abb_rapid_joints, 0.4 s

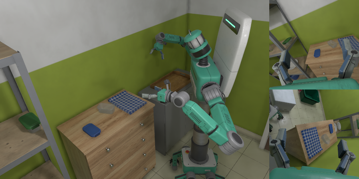R joints 149 85 55 115 -37 -71 91, 388 -339 1356, 17 78 -60, 79 25 56, 116. L joints 152 102 62 131 98 37 -2, 439 393 1444, 84 -53 -7, -54 -83 -15, 116. Torso joints 472. Base. Camera 377 1465 2128, 12 -84 -52, -99 -8 -9
T_ROB_R: MoveAbsJ [149.3,84.6,55.3,115.4,-37.2,-71.2,90.6], vmax, fine, tool0;
T_ROB_R: g_MoveTo 116.0;
T_ROB_L: MoveAbsJ [152.4,101.8,62.1,130.8,98.2,36.5,-2.5], vmax, fine, tool0;
T_ROB_L: g_MoveTo 116.0;
Set_torso [471.7];
Set_base [0.0,0.0,0.0];

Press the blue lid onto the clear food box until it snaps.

T_ROB_R: MoveAbsJ [147.0,83.3,53.7,116.2,-51.6,-76.7,59.2], vmax, fine, tool0;
T_ROB_L: MoveAbsJ [152.4,101.8,62.1,130.8,98.1,36.5,-2.4], vmax, fine, tool0;
